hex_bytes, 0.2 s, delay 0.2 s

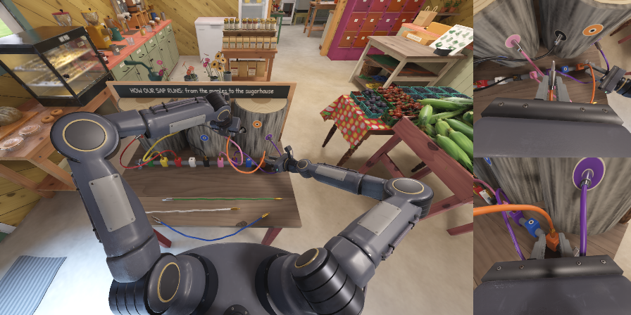R 177 679 556, -58 50 65, 75 0 66, 26. L -27 469 536, 15 88 46, 96 -3 -26, 14. Base. Head 0 50. Camera 772, 0 77 64, 100 0 0

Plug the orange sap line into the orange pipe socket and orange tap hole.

94880164E800800800C9F800800800800800800FFF800800800800800
